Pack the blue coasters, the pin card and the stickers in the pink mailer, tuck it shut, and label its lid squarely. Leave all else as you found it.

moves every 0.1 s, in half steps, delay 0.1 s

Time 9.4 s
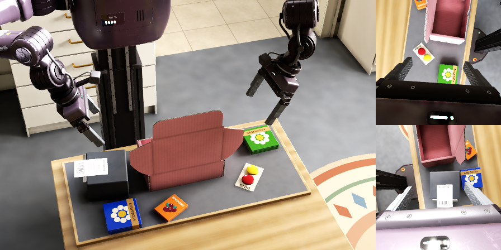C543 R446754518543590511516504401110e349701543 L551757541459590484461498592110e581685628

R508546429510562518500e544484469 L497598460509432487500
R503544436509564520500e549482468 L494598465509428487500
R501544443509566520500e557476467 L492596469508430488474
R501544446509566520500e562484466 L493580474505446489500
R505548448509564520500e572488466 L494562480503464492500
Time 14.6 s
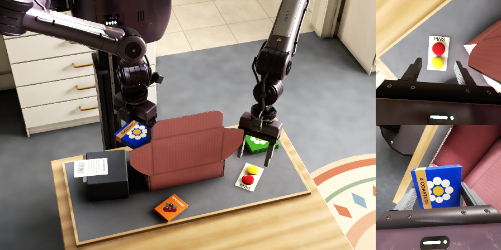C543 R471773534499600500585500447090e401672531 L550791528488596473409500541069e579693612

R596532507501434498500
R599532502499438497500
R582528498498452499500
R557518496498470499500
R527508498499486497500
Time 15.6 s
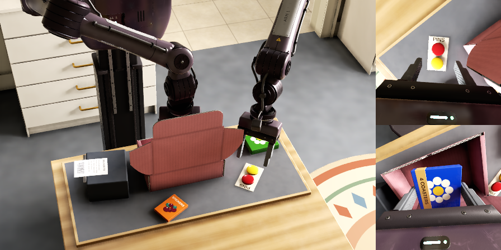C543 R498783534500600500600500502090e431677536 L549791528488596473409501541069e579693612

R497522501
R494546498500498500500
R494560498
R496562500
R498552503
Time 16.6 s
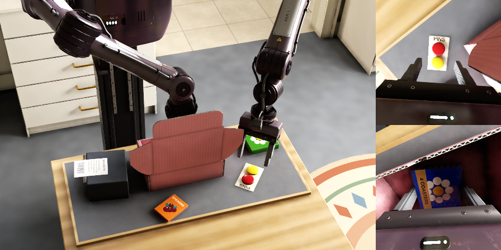C543 R498803534500600501600500503090e436690535 L550791528488596473409500541069e579693612

hold
hold
hold
hold
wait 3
R494498501
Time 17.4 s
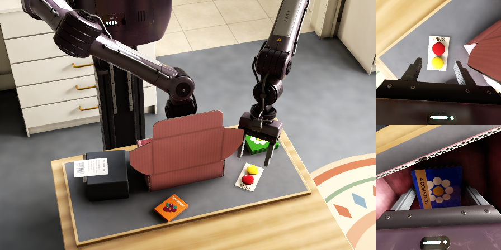C543 R498803534500600500600500503099e436690535 L550791528488596473409500541069e579693612

hold
R497498501
hold
hold
R496454502
R496408502
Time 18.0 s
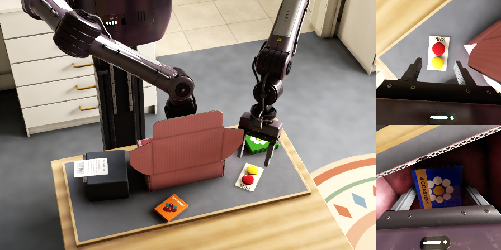C543 R498802534500600501600500503099e436690535 L550791528488596473409500541069e579693612

R496384502
R495378504500500500470
R494374501
R496376500
R496376495
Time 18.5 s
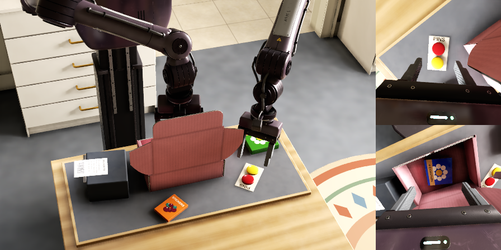C543 R497769534500600500600500503099e428671538 L550791528488596473409500541069e579693612

R496376488
R498378477503510499500e493440543
R502386463507520497500e503446547
R508408436509528497500e520468539
R512436410512534496500e541500522
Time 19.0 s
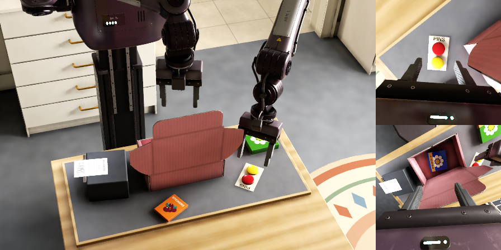C543 R498736526502600503600498493069e423653548 L550791528488596473409500541069e579693612

R513480394515538495500e554536497
R513524392516542494500e558560480
R509562401514542493500
R503586418513542494500
R492604442513542494500
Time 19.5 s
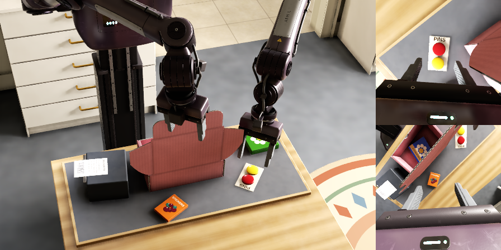C543 R502740498510598516589498455069e435663546 L550791528488596473409500541069e579693612

R485614464512540493500 L496500502
R478622483510534495500 L496520502e499516490
R471624500508528495500 L494542501e497530482
R469620515504516498500e460570462 L494550501e496528481
R466612523501506498500e466566476 L496546502
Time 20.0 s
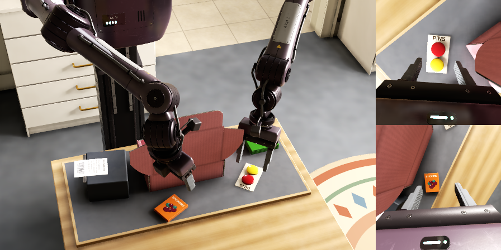C543 R498772491521596521571500429069e431684534 L549797528488596473409500541069e579696611

R472588525 L499536502
R480558520 L499522502
R487528513 L498510503
R494508506
R497500501
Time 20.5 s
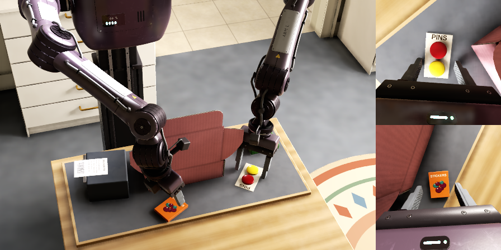C543 R493789496521596521570500429069e422695528 L549804528488595472409500541069e579700609

L498508503
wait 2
L498504503501500498482
L498502503
L498500503
L498500503500500500500
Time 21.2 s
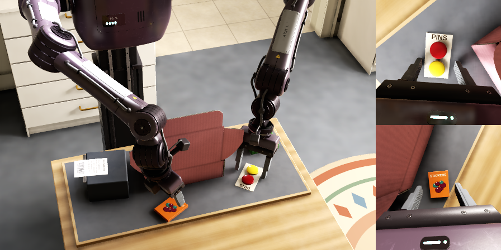C543 R493790495521596521570500429069e422695528 L549804528488596473409500541069e579700608

hold
hold
hold
hold
L510468518
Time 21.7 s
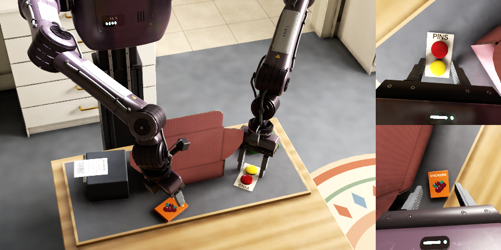C543 R493790495521596521570500429069e422695528 L549804528488596473409500541054e579700608

L518436538500498500500
L501420558500490500500
L473422571500482500500
L438438563500472500500
L411458550503464499500e498484489
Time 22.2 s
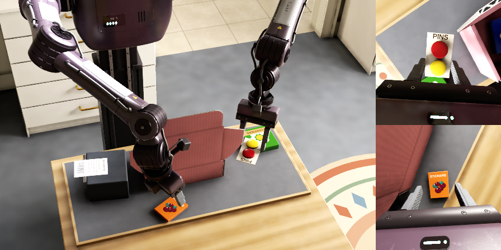C543 R493789496521596521570500429069e422695528 L548787541490595471405500531054e582697625

L395476530503462499500e492478442
L388488511500460500500e480472402
L386496496500458500500
L387496484500460500500
L390498475500464500500
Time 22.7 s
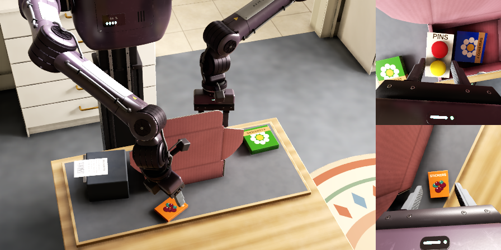C543 R493790495521595521570500429069e422695528 L515782544503596471400500490054e574690598

L399500468500466500500
L419502471499476502500e421494409
L444500480499486502500e439486444
L472498492e465488473
hold
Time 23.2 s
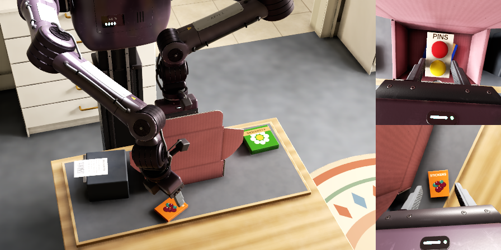C543 R493790495521595521570500429069e422695528 L497783537509596472404500472054e556688576

hold
hold
L499526502
L496554502
L496562502
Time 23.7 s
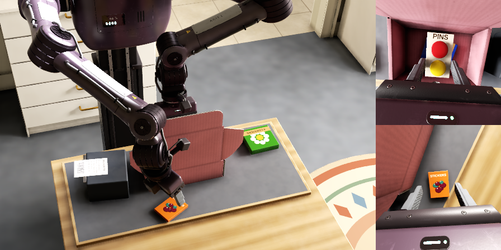C543 R493790495521595521570500429069e422695528 L497789538508596472404500472054e555691574

L497556501
L499540502
L498520503498500499510
L498508503
hold
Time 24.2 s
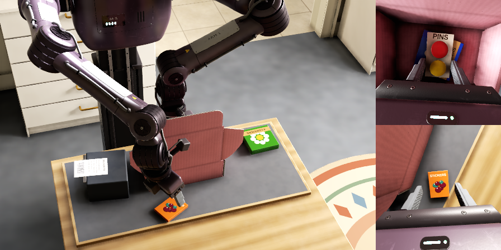C543 R493790495521595521570500429069e422695528 L497798537509595472404500472054e554696572

hold
hold
hold
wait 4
L496498502
hold
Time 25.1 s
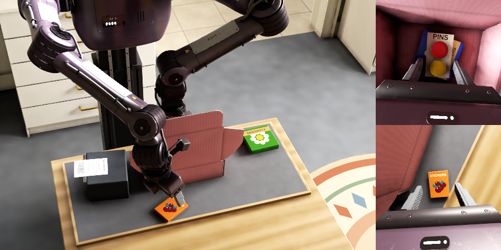C543 R493790495521595521570500429069e422695528 L496798537509595472404500472064e553697572

R498498503
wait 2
R498520503 L497452501491514506500
R498542503 L497402498482530510500e557450558
R500550504 L498378499474540514500e575446591
R498546503500500500483 L497370501470550517460e590462627
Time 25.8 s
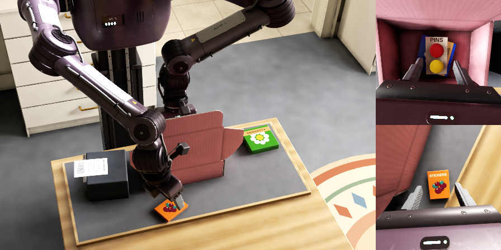C543 R493795495521595521570500429069e423698529 L496788537502593465402495483064e560691578

R498534503 L500368500466556519460e592492659
R498520503498500499482 L503370499465558521460e576520670
R496510502 L509374501464560522500e553540672
L516378501463560521460
L531382496463560521466
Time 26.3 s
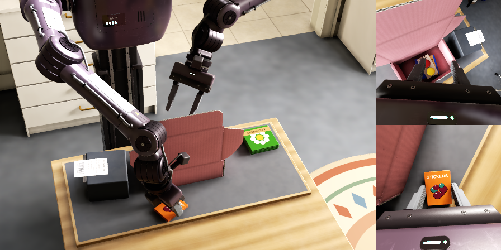C543 R493803496521595521570500429054e425703529 L497752537462576447409481538046e581690621

L549392494464560519500
L574412488465560521500
L595442482465558521500
L602488478468552520500
L599530476473544516500
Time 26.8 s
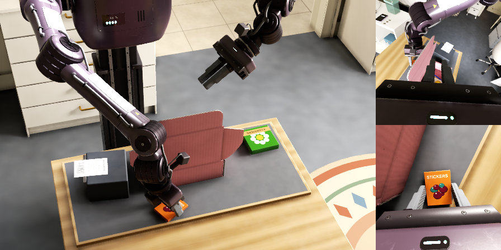C543 R493803496522595521570500429054e425703529 L515726534422547459449489585012e582699641

L586568477482530510500
L570596483490516505500e500492441
L552612493
R494502501499500502500 L539612499
L524594504
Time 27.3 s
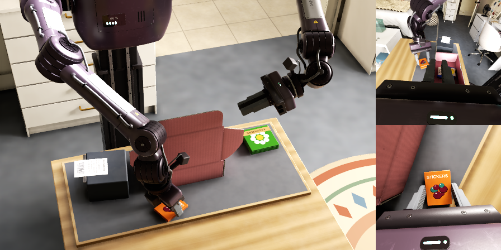C543 R493803496522595521570500429054e425703529 L538746529410534473472500596012e582698628

L514566504
L503532502
L499508502
hold
hold
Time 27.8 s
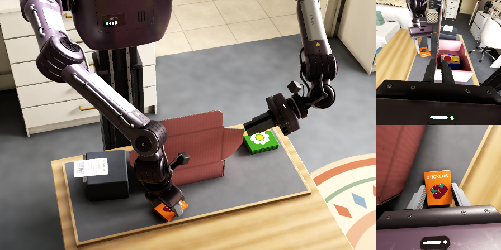C543 R493803496521595521570500429054e425703529 L542762529410534473471500596012e582701623

hold
hold
hold
L496496500
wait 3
R498458492
R500414481
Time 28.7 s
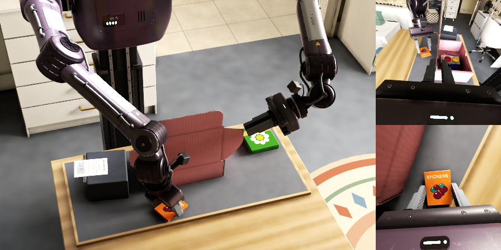C543 R493803496521596521571500429054e425703529 L542762529410534473471500596012e582701623

R504386472
R506380468
R506374468500506500500
R504374476500510500500
R501374491500512500500e522452521
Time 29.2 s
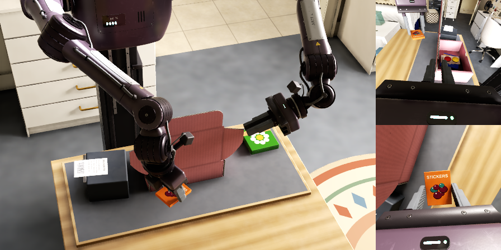C543 R495770486521596520568500427054e429685533 L542762529410534473471500596012e582701623

R497374508500516500500
R493382536501518498500
R487394561503520499500
R480412582502520501500e427440506
R479432599500518500500e419448507
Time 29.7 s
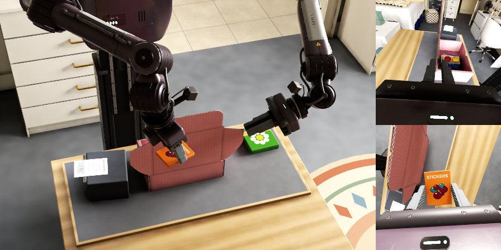C543 R495738494525596516555500417054e416667536 L542762529410534473471500596012e582700623

R482454612500518500500e419466507
R483480622502520501500e429488499
R487512623503520499500e443512489
R490544615503518499500
R496576595503516499500 L497500501
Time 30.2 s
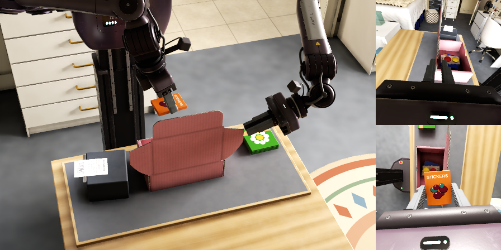C543 R491732526527596511539500408054e397665534 L542762529410534473471500596012e582701623

R502598570500514500500
R508614546500512500500
R513622525501508498500
R515624507
R516618494e539558484
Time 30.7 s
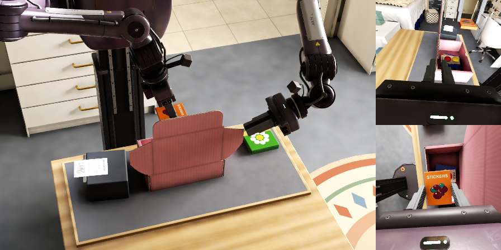C543 R493762539528596509529501404054e402681528 L542762529410534473471500596012e582701623

R513596491
R508570491
R502538494
hold
hold
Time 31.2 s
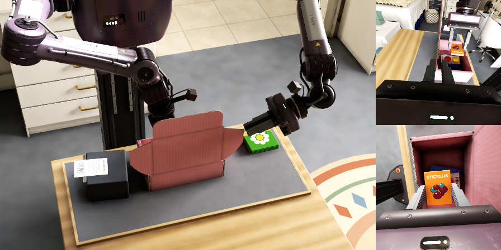C543 R497782537528595509529500404054e407689526 L542762529410534473471500596012e582701623

hold
R500522500
R502544501500502500500
R502550501
R499544502
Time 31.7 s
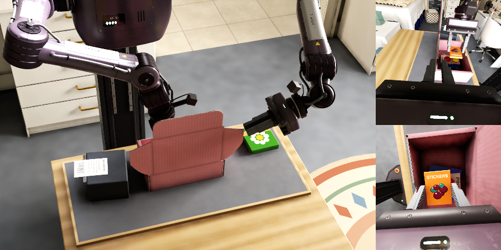C543 R497788537528596509528500404054e409693526 L542762529410534473471500596012e582701623

R496534502
R496520502498500499510
R497508501
hold
hold
